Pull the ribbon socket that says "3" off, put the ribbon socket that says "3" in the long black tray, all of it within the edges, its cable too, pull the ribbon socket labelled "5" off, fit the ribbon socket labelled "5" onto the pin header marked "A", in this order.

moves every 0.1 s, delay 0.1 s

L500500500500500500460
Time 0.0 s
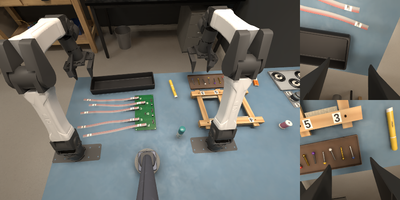C557 R563630379499600498400499494075 L416632369501600499400501493075

L505499498501503499460
L513498496503509498464
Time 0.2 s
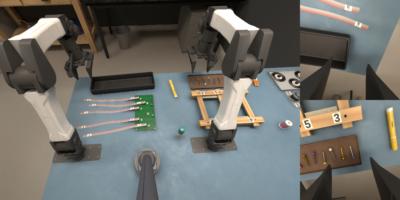C557 R563630379499600498400499494075 L416632369501600499400501493045

L522499492505515497500
L531498489506522496500
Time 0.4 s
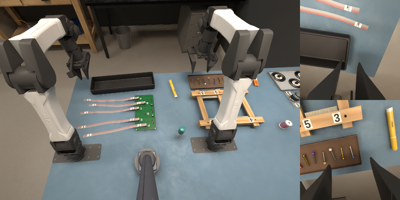C557 R563630379499600498400499494075 L418633368501600499400501497031

L537496489508526495500
L538495491509527494500
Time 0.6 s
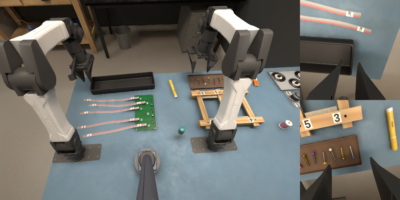C557 R563630379499600498400499494075 L423633365503600500400503508031

L537498491509527494500
L536500491509527494500
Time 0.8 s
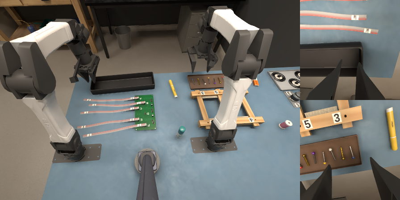C557 R563630379499600498400499494075 L428633363505600502402505521031

L536501491509528494500
L537501491509528494500
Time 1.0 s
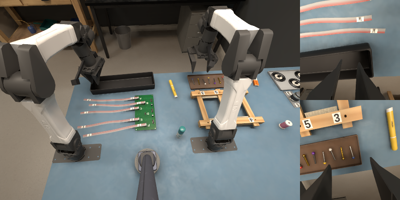C557 R563630379499600498400499494075 L433634361508600504406506533031

L537500491509528493500
L537500491509528493500
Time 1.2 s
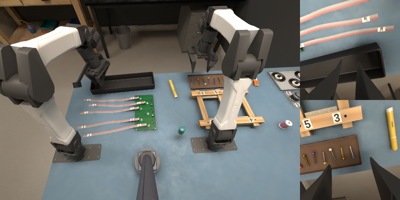C557 R563630379499600498400499494075 L438634359510599505411507545031

L537500490508528493500
L537500490508528493500
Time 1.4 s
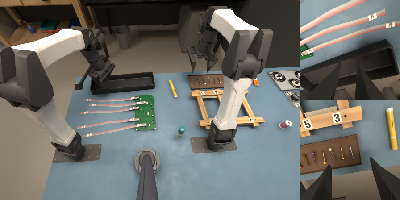C557 R563630379499600498400499494075 L443635357514599506418508556031

L537500490508528493500
L537500490508528493500
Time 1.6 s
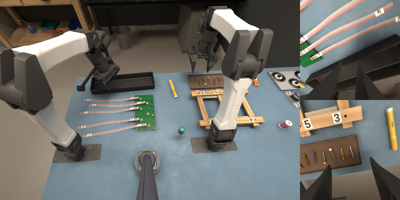C557 R563630379499600498400499494075 L449635355517598507426508567031

L537499489508528493500
L537499488508528493500
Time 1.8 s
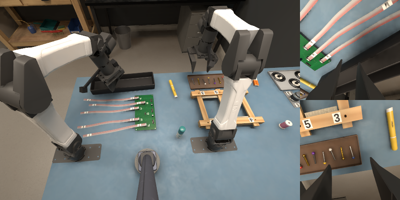C557 R563630379499600498400499494075 L454635354520598507435508576031

L538500488508528493500
L537500487508528493500
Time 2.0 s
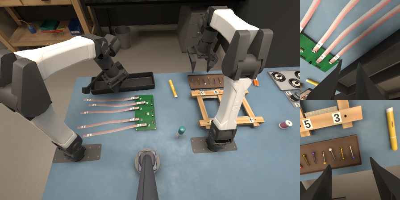C557 R563630379499600498400499494075 L459636351523597507446507584031

L537500487508528493500
L537500488508527493500
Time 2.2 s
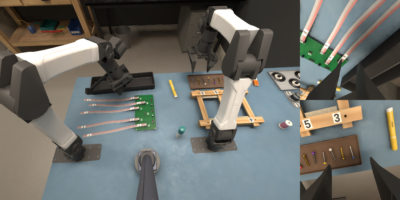C557 R563630379499600498400499494075 L464636349526596506457506590031

L537503487506527494500
L537509487504527495500
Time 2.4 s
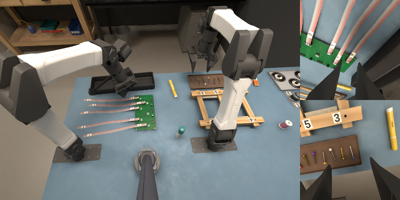C557 R563630379499600498400499494075 L469637347529596505469504595031

L533511488503525496500
L527512490502521497500
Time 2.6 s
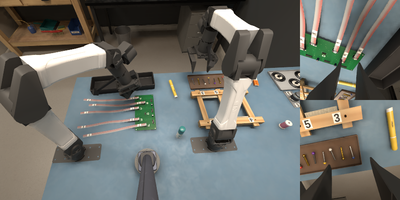C557 R563630379499600498400499494075 L474637345531595504481502598031

L519512493501516498500
hold
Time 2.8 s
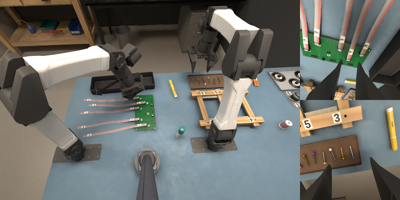C557 R563630379499600498400499494075 L477638344533594502489502599031

hold
hold
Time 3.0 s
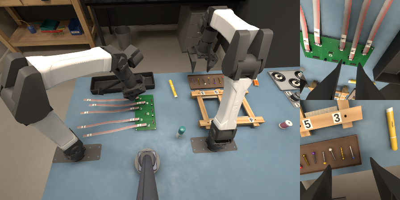C557 R563630379499600498400499494075 L478638344533594502492501600031

hold
hold
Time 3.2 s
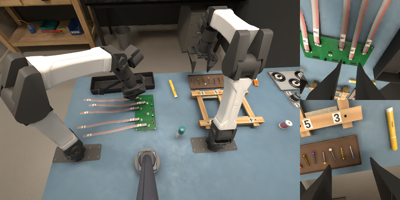C557 R563630379499600498400499494075 L478638344534594502493500600031

L503509508500501501500
L505512520501499501500
L509519531
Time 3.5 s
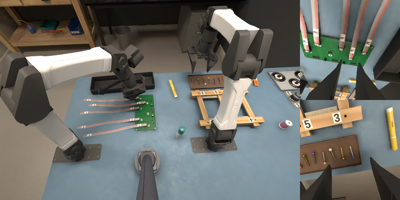C557 R563630379499600498400499494075 L478638345533594502493501600031

L513524538503499501500
L512526536503499500500
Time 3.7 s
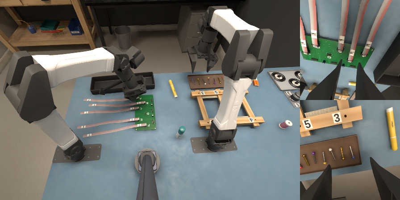C557 R563630379499600498400499494075 L479642347531595500492502600031

L507529525502499501500
L504527516
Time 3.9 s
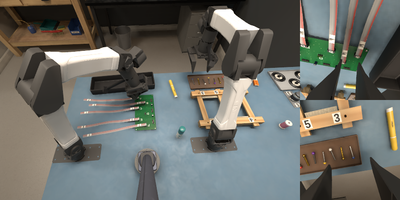C557 R563630379499600498400499494075 L481646352531595501491502600031

L502525511
L501522508
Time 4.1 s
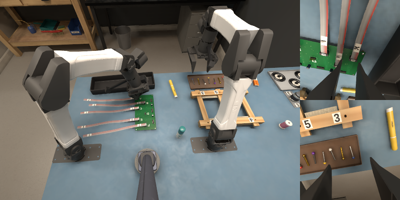C557 R563630379499600498400499494075 L481649353531595501491502600031

L498522505
L497519504
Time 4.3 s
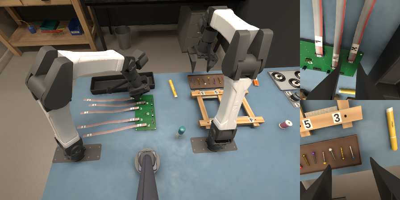C557 R563630379499600498400499494075 L482651354531595502491501600031

hold
hold
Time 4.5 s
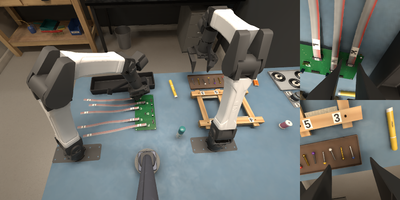C557 R563630379499600498400499494075 L482653354531595502491501600031

hold
hold
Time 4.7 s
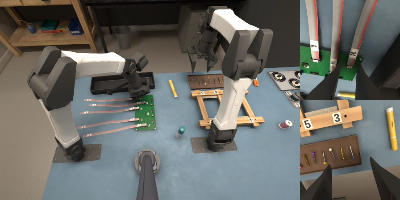C557 R563630379499600498400499494075 L482653354532595502491501600031

hold
L495509501500500502470
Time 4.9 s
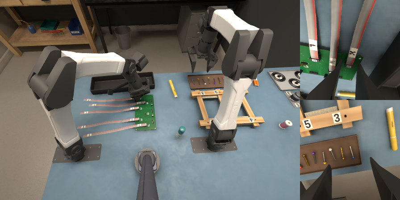C557 R563630379499600498400499494075 L482653355532595503491500600031

hold
hold
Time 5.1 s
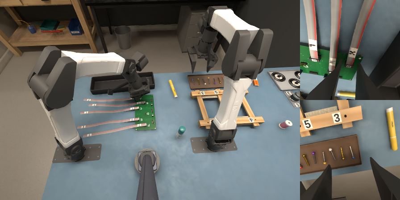C557 R563630379499600498400499494075 L482653354532595502491501600017

L495508502500500502500
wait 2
L496506503
L497492505502500501500
L498476507503500500500
L498466507504500499500
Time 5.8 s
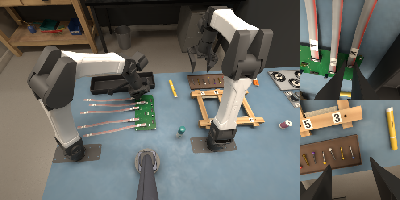C557 R563630379499600498400499494075 L482653354532595502491501600017

L498458506
L499454506
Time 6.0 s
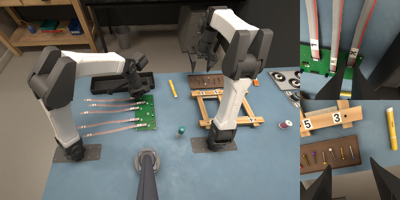C557 R563630379499600498400499494075 L482651355532595502491501600017

L499456505
L497470501
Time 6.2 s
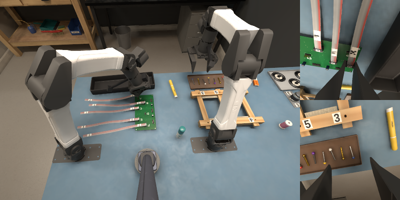C557 R563630379499600498400499494075 L483644356534594505491498600017

hold
L494491498
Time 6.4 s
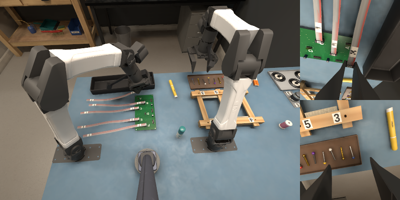C557 R563630379499600498400499494075 L483642356534594505491498600017

hold
hold
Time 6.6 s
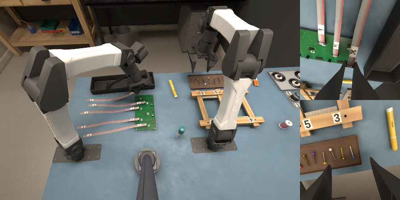C557 R563630379499600498400499494075 L482642355533594504491499600017

hold
L492489501503500500500
L484484499504500500500
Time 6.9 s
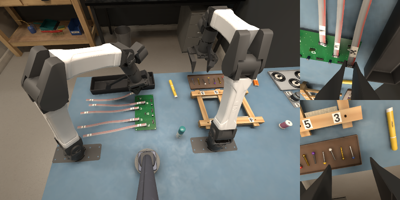C557 R563630379499600498400499494075 L482642355533595504491499600017

L472473498507500500500
L460461496509500500500
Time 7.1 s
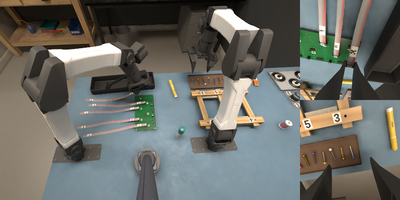C557 R563630379499600498400499494075 L481641355533594505491498600017

L452453495511500500500
L448448494512501500500
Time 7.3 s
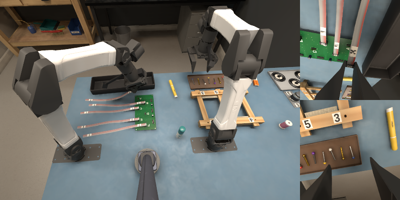C557 R563630379499600498400499494075 L476635355534594509490494599017

L449445493512502499500
L450445492511502499500
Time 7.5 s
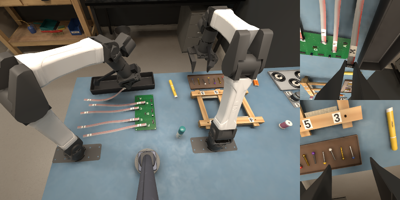C557 R563630379499600498400499494075 L470626355536592517489486598017

L450446490511503500500
L450446490511503500500
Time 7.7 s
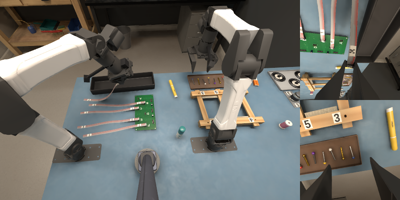C557 R563630379499600498400499494075 L463619355537590523488480597017

L451444490511503500500
L452443490512503500500
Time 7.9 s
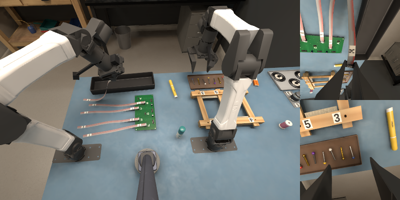C557 R563630379499600498400499494075 L455611354537589528488475596017

L452444489511504500500
L454445489510504500500
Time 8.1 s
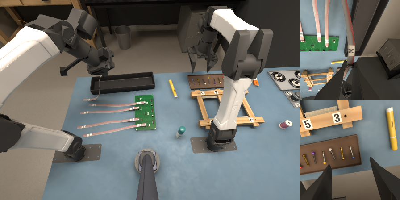C557 R563630379499600498400499494075 L448603354537586535486468594017

L461449493509505500500
L472452498509505499500
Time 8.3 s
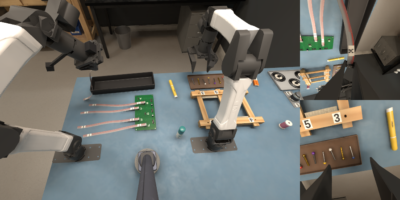C557 R563630379499600498400499494075 L440595354537584540485462591017

L486452501510505498500
L498452506511504497500
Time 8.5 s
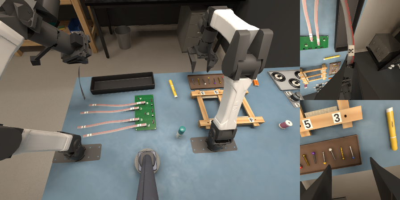C557 R563630379499600498400499494075 L435587355537581546485456589017

L509454514512503496500
L515460522511502496500
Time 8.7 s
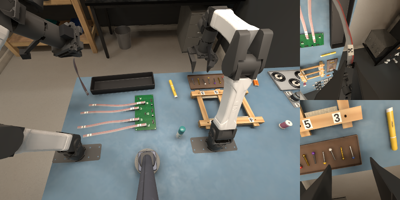C557 R563630379499600498400499494075 L435579356538577551486451586017

L519473529506500496500
L522488533500498495500
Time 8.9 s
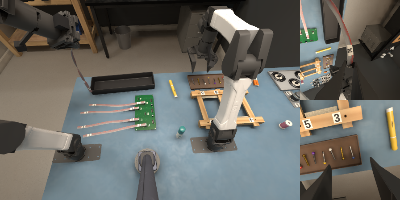C557 R563630379499600498400499494075 L436572359540573555486445582017

L523505534495497496500
L522520533491497497500
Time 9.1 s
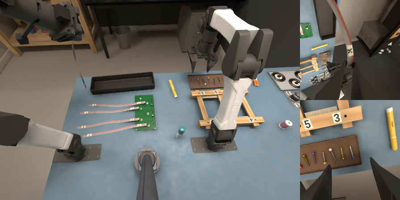C557 R563630379499600498400499494075 L440570364542572555485445582017

L521533529488497499500
L521539527487498500500
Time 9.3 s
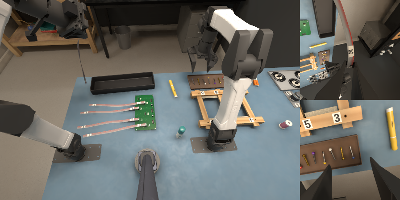C557 R563630379499600498400499494075 L443574368543575551484450585017

L523536525488498500500
L528532524490498500500
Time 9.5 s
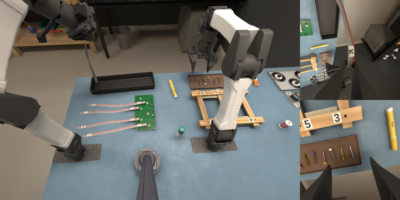C557 R563630379499600498400499494075 L446580371542578546484457589017

L536532522490499500500
L545533520489499500500
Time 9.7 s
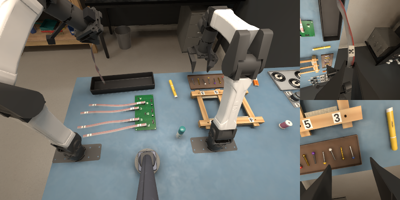C557 R563630379499600498400499494075 L450586374542581540484463592017

L550535516488499501500
L553539512486498502500
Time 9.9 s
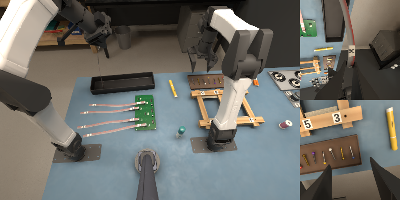C557 R563630379499600498400499494075 L456591376542584535486468594017

L553543511487497502500
L551547511487497502500
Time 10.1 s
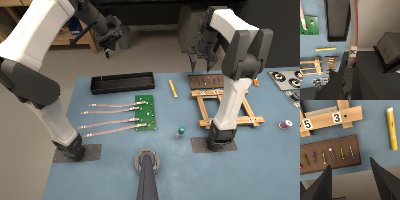C557 R563630379499600498400499494075 L465596378542586529487475596017

L546554510488496503500
L542560510489496504500
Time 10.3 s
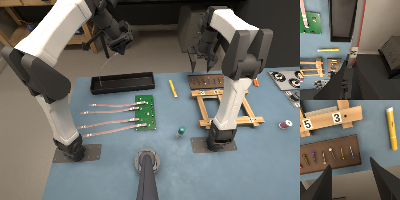C557 R563630379499600498400499494075 L472604379540589522487482598017

L539563510490496504500
L538565509491497505500
